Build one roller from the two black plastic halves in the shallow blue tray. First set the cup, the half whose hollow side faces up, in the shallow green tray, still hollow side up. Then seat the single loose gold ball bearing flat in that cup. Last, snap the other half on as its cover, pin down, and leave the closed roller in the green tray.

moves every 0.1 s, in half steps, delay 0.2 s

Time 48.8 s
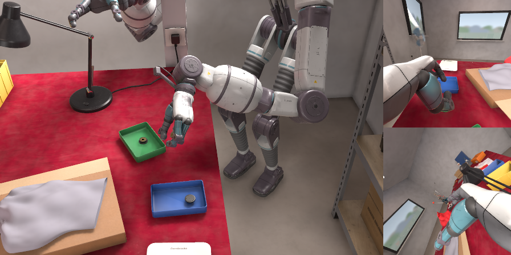C539 R425641563498510401400501502119t521486652i530630654m506630654e440714699 L479716496456578456457525587019t524469633i525415635m509446593e598724552

L548542430536462485500e450486492
L544548435544464479500e438476484
L535546446542470478500e437472481
L526536459535478480500
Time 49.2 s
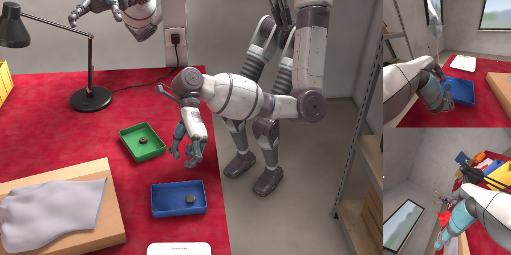C539 R425641563498510401400501502119t521486652i530630654m506630654e440714699 L491723481468585459436512576019t524469633i525415635m509446593e594724552

L517526473528486482500e446484496
L515522476525490482500e421510535
L513524482521492484500e411520556
L510526488517492486500e422514552
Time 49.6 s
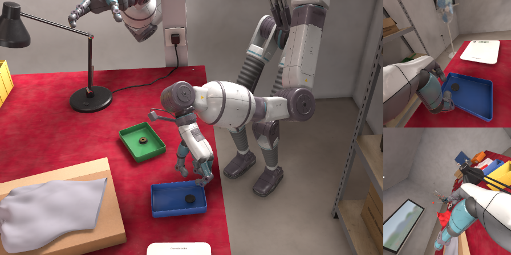C539 R424641563498510401400501502119t521486652i530630654m506630654e441714699 L498731473485597478425503567019t524469633i525415635m509446593e583719549

L508514491508494491500e456504528
hold
L501502498498500499500
hold
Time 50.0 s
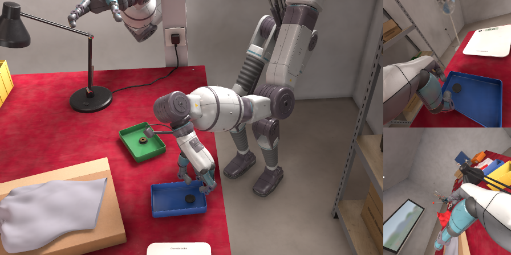C539 R424641563498510401400501502119t521486652i530630654m506630654e441714699 L500736470494599491422501563019t524469633i525415635m509446593e569721558

hold
L500500500
hold
hold
hold
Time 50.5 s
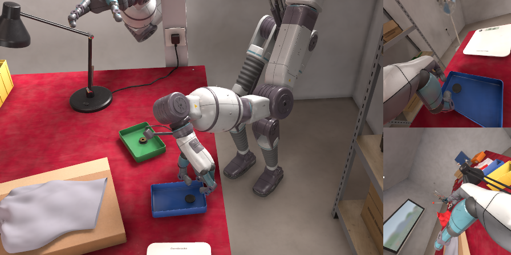C539 R424641563498510401400501502119t521486652i530630654m506630654e440714699 L500736470495599491422502563019t524469633i525415635m509446593e568722558

L488506490504500498500
L477512478505500497500
L474522475505500497500
L483530483
L492530494
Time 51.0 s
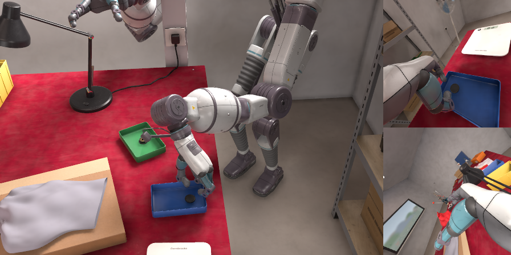C539 R425641563498510401400501502119t521486652i530630654m506630654e441714699 L498737468496600493422502563019t524469633i525415635m509446593e566719557

L498524499
hold
L500506500
hold
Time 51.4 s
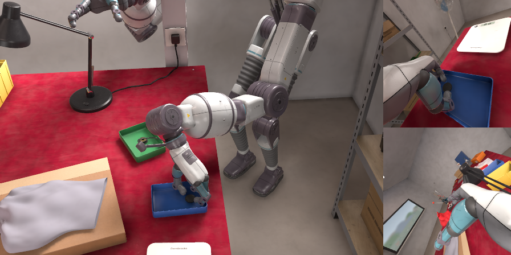C539 R424641563498510401400501502119t521486652i530630654m506630654e441714699 L496743466497600494422502563019t524469633i525415635m509446593e563718557

hold
hold
Lt500498500i500502500
Lt500495500i500505500
hold
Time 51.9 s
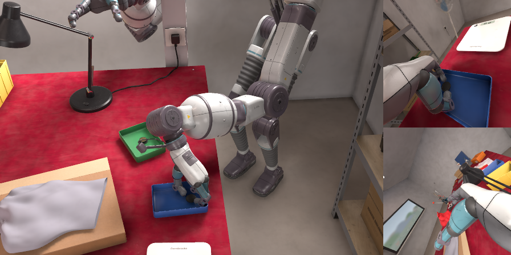C539 R424641563498510401400501502119t521486652i530630654m506630654e441714699 L496743466497600494422502563019t524469633i525415635m509446593e563719557

Li501505500
Lt500498500i501505500
Lt500502499i500502499
Lt500500499i500502499m500500496
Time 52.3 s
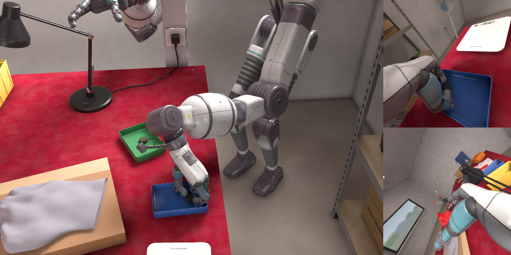C539 R424641563498510401400501502119t521486652i530630654m506630654e441714699 L496743466497600494422502563012t524465633i526419635m509446593e563719557

hold
Lt501496499i501503499
Lm500500496
Lm500500496
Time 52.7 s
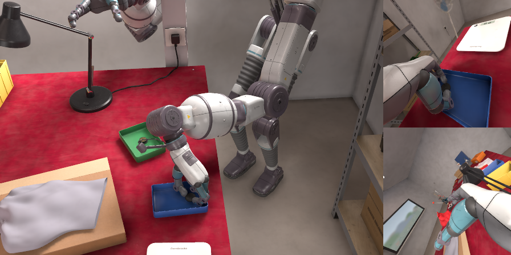C539 R424641563498510401400501502119t521486652i530630654m506630654e441714699 L496743466497600494422502563012t524466633i526421635m509446589e563719557

Lt500496499i500504499m500500496
L498498499m500500496
Lm500500496
L500498500m500500496
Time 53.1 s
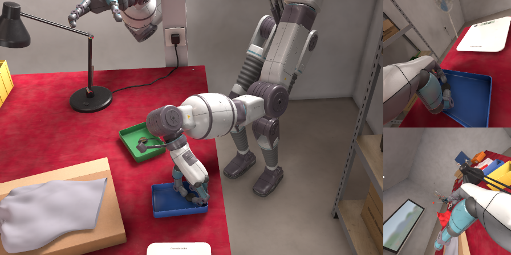C539 R424641563498510401400501502119t521486652i530630654m506630654e441714699 L496743466497600494422502563012t525465633i526421635m509446585e563719557

L502498501
L500496500m500499497
L500494500
L500490500
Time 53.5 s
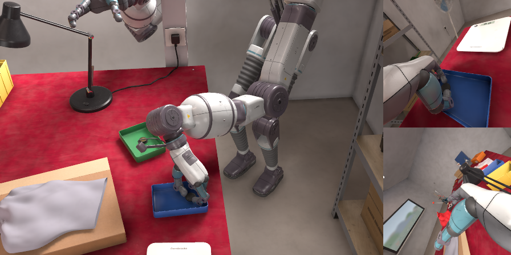C539 R424641563498510401400501502119t521486652i530630654m506630654e441714699 L496743466497600494422502563012t524465633i526421635m509446580e563719557

L500478500
L499464502
L490454518
L481456539500502500500e466508531
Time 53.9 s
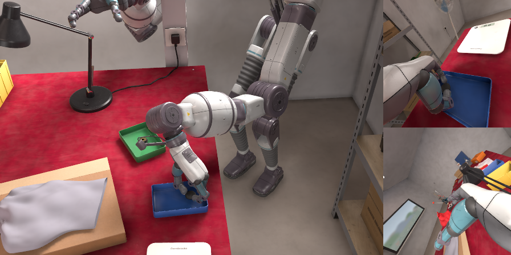C539 R424641563498510401400501502119t521486652i530630654m506630654e441714699 L496740466497600494422502563012t524465633i526421635m509445579e563718557

L467468564500508500500e450522563
L459482580501516498500e457532576
L455492588501532496500e486536564
L457498589501548496500e513538547
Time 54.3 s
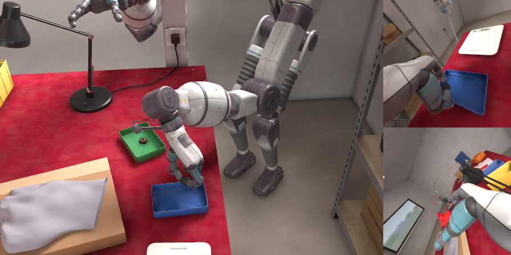C539 R424641563498510401400501502119t521486652i530630654m506630654e441714699 L492732475496600494425501566012t524465633i526421635m509445579e558719562

L457500589503560497500e533538535
L456500591504564495500e538536526
L453502591504568495500e539532522
L454504589504568495500e539528519
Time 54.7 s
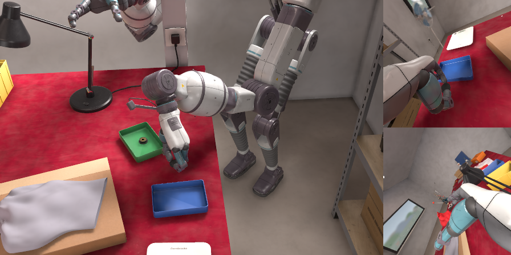C539 R425641563498510401400501502119t521486652i530630654m506630654e441714700 L483731493497600496451502587012t524465633i526421635m509445579e558727573

L455504588503564497500e536522517
L457508586503558497500
L455512585501544498500
L458516582503528500500
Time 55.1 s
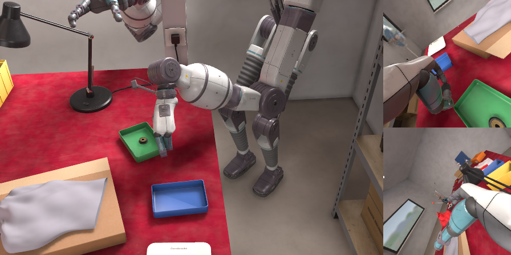C539 R424641563498510401400501502119t521486652i530630654m506630654e441714699 L474732511499600497494503600012t524465633i526421635m509445579e566732577

L461520577
L466524568502504501500
L476526548e494508523
L483522530
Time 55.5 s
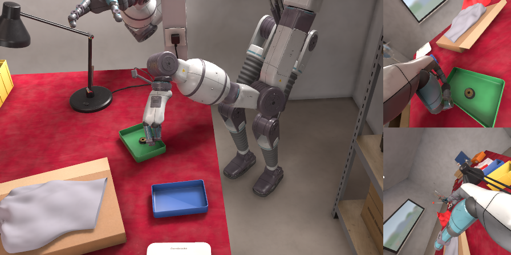C539 R424641563498510401400501502119t521486652i530630654m506630654e441714699 L466735527500600498511502599012t524465633i526421635m509445579e566735583

L494514510
hold
L500500500
hold
